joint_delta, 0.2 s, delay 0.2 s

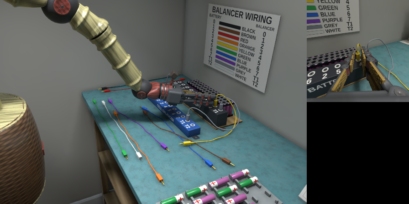R joints 1 24 77 46 -153 50 -15, 851 -117 108, 91 -37 -18, -38 -93 0, 19. Torso joints 296. Base. Camera 239 -877 576, 38 80 -45, 90 -43 0

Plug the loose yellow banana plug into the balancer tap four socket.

R449401474600703488387512
